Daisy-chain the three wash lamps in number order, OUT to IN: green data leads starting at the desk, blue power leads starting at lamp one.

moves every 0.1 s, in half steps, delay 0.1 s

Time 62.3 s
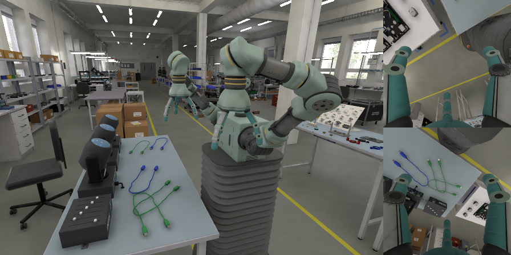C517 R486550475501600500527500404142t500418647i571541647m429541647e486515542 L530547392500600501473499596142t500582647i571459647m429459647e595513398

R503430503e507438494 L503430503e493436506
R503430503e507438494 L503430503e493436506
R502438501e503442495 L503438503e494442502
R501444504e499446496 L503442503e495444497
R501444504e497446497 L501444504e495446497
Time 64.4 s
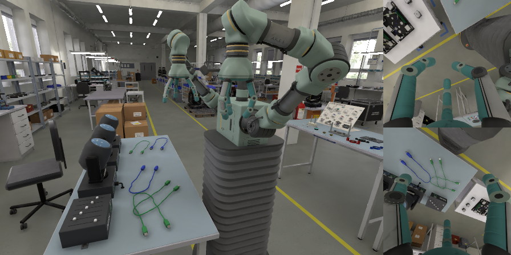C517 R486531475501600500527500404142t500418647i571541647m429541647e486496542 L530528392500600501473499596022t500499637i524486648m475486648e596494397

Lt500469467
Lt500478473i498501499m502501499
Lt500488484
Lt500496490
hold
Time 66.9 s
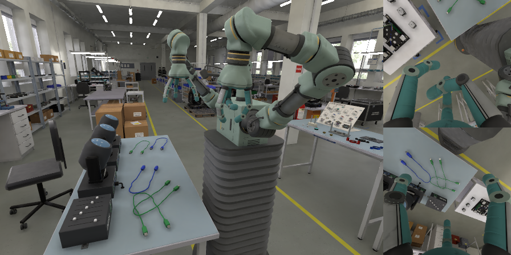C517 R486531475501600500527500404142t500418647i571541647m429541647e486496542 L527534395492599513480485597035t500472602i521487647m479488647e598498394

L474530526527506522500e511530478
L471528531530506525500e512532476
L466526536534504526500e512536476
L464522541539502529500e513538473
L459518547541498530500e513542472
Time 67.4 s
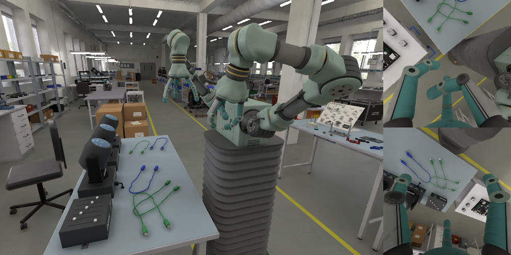C517 R486531475501600500527500404142t500418647i571541647m429541647e486496542 L520540401477591534488462592035t500472602i521487647m479488647e601504390

L455514548546494533500e512546470
L451508547549492534500e512550470
L447508540551488534500e509556466
L442510530549486534500e505562465
L437518521547484535500e502570462
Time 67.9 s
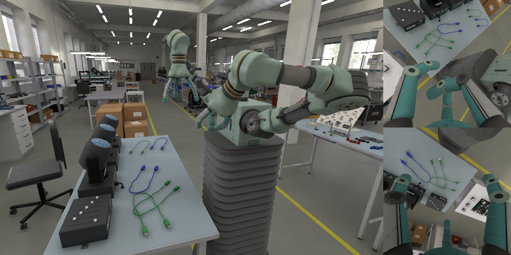C517 R486531475501600500527500404142t500418647i571541647m429541647e486496542 L509542410456568559495433574036t500472602i521487647m479488647e604514384

L432530510541482536500e497578459
L430542501537480537500e493586458
L428556495531478537500e488594458
L428566493526476534500e484602459
L428574495524472533500e479606462
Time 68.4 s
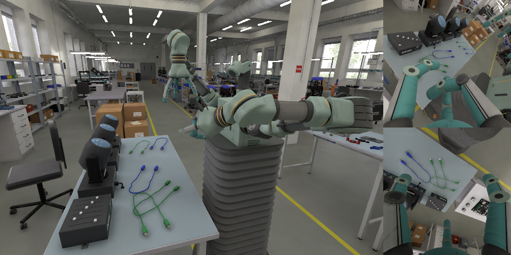C517 R486531475501600500527500404142t500418647i571541647m429541647e486496542 L494551410434538565505416554035t500472602i521487647m479488647e603531376

L429578497523470529500e478608467
L430580503522468527500e471614471
L434582508521466523500
L439586513520466519500
L445590517518466514500
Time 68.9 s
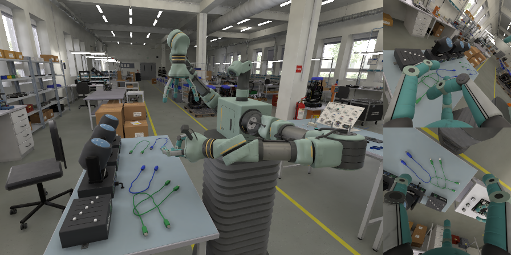C517 R486531475501600500527500404142t500418647i571541647m429541647e486496542 L477568410415513552511409541035t500472602i521487647m479488647e598553370

L451592524517464510500
L457594531516464504500
L463596539515466500500
L469594544513466494500
L473590547514468490500
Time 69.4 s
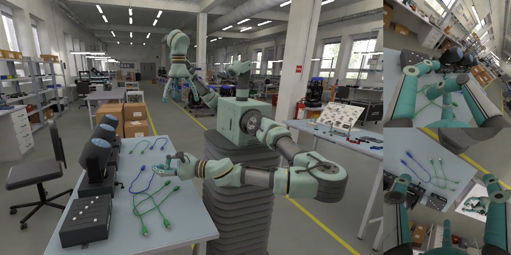C517 R486531475501600500527500404142t500418647i571541647m429541647e486496542 L469586415406507533505406533036t500472602i521487647m479488647e590575370

L477584544517468485500
L477580537523468479500
L476574532530466473500
L476570525535466468500e434558518
L479566520537466463500e430544517
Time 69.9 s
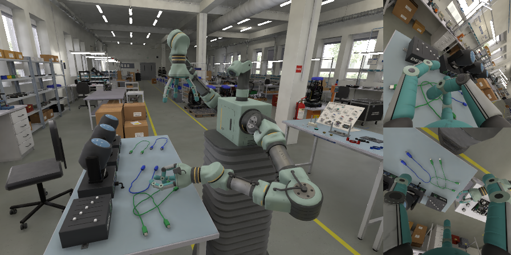C517 R486531475501600500527500404142t500418647i571541647m429541647e486496542 L463604422403519512482402512036t500472602i521487647m479488647e579591374

L483564521537468461500e428530516
L488564524534470459500e427522514
L493560527530472459500e425514514
L500556529524474458500e425508514
L505550532518478460500e428504516
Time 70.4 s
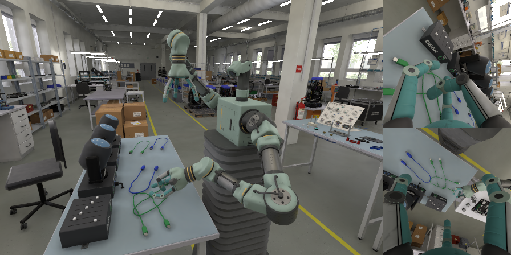C517 R486531475501600500527500404142t500418647i571541647m429541647e486496542 L461617426409542501458410487035t500472602i521487647m479488647e565596377

L511546532512480461500e430500515
L513540534507484465500e433498514
L517534531504486468500e436494516
L518526526500488471500e442492514
L519520524496490472500e444490513
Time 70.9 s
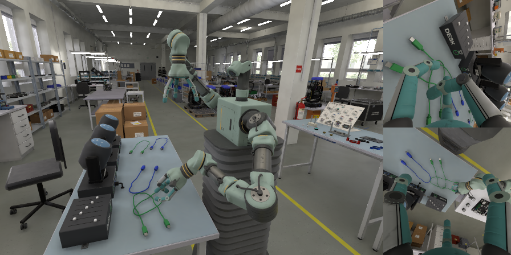C517 R486531475501600500527500404142t500418647i571541647m429541647e486496542 L464626431422563494440424476036t500472602i521487647m479488647e552596380

L518514522493492475500e446488515
L517510518492494477500e450486514
L515506517491494482500e456486512
L514504513491496484500e461488511
L513502511492496488500e468490511
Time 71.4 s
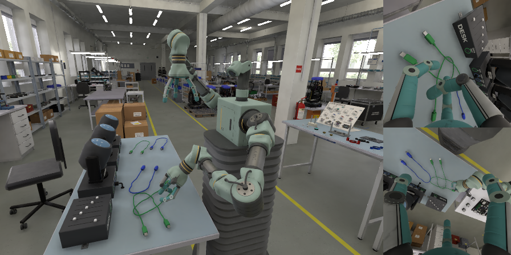C517 R486531475501600500527500404142t500418647i571541647m429541647e486496542 L467629434434574487430433477036t500472602i521487647m479488647e543593382

L510500508493498489500e474490509
L508498508493498491500e477490506
L508498506494500493500
L505498505495500495500
hold
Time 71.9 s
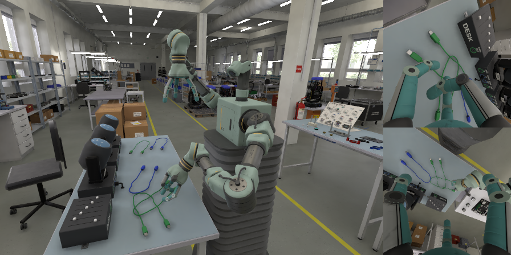C517 R486531475501600500527500404142t500418647i571541647m429541647e486496542 L469630435438576483427435479035t500472602i521487647m479488647e539591384

hold
hold
hold
hold
L503500503500490500500
L503504503500478500500
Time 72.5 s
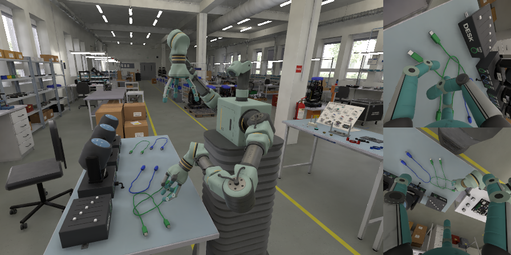C517 R486531475501600500527500404142t500418647i571541647m429541647e486496541 L469630435438577481427436477035t500472602i521487647m479488647e538591384

L502510506500458500500
L500514506500442500500
L498516509498432501500e413502561
L496516509498428501500e399460561
L496514509498426501500e387414558
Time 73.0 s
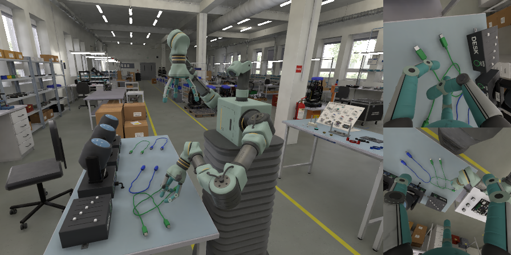C517 R486531475501600500527500404142t500418647i571541647m429541647e486496542 L469633435449577461439436453036t500472602i521487647m479488647e525592393

L495514505499424502500e386386562
R503498503 L499516502499422502500e398392567
L498516501498422501500e418422570
L501516502500422500500
L499516502500422500500
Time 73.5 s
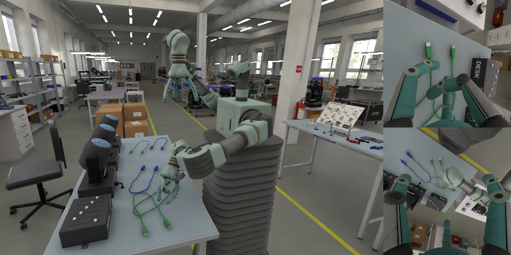C517 R486531476501600500527500404142t500418647i571541647m429541647e486496541 L469638435479576439474435428036t500472602i521487647m479488647e505573406

L499516502501422502500
L497518503501424502500
L497518503500424500500
L499518502500426500500e477502544
L498516501500428500500
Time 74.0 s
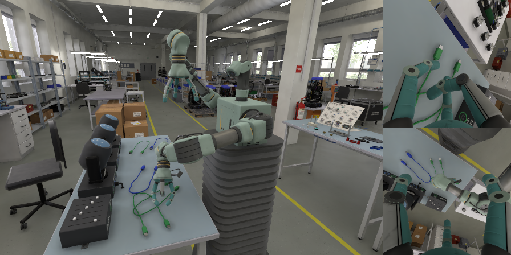C517 R486531476501600500527500404142t500418647i571541647m429541647e486496541 L469642435510576436511435425035t500472602i521487647m479488647e497568418

L498516501501436502500
L498512501501450502500
L501508502501464502500
hold
hold
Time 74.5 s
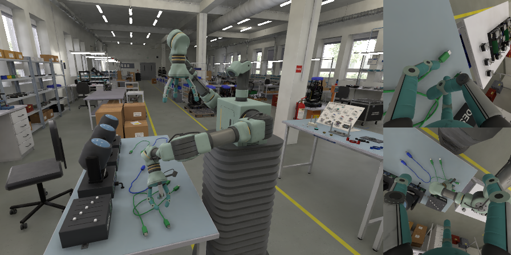C517 R486531476501600500527500404142t500418647i571541647m429541647e487496541 L469644435531576443536435433035t500472602i521487647m479488647e495569422

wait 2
L501496502500500500500
hold
L503502497
L509512489
L516526477
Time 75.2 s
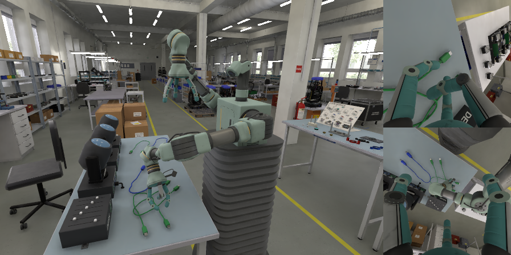C517 R486531476501600500527500404142t500418647i571541647m429541647e487496541 L469645435531576443537435433035t500472602i521487647m479488647e495570422

L522540467502500499500
L525546462
L523546463
L519540470
L513528480
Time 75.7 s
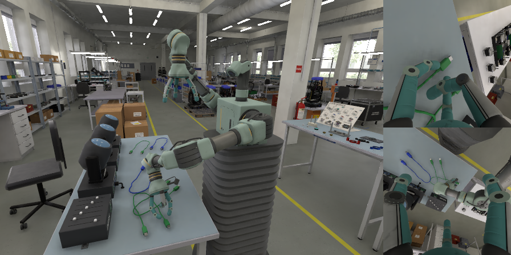C517 R486531475501600500527500404142t500418647i571541647m429541647e487496541 L473654427531577444536436433036t500472602i521487647m479488647e499577416

L509516489
hold
hold
L502498501
hold
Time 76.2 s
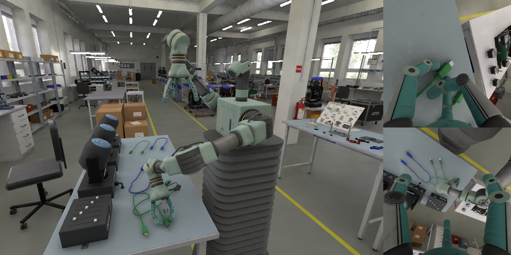C517 R486531475501600500527500404142t500418647i571541647m429541647e487496541 L474657426531577444536436433036t500472602i521487647m479488647e501578415

hold
hold
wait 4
Li486508499m514508499
hold
Li486508498m514508498
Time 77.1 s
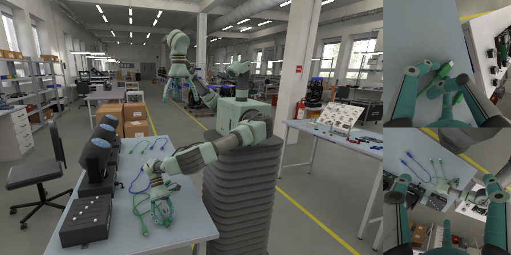C517 R486531475501600500527500404142t500418647i571541647m429541647e487496541 L474656426531577444537436433026t500472602i515492647m485492647e501579415

Li484509495m517509495
Li481508493m519508493
Li481506493m519505493
Li481503493
Li481502492m519501492
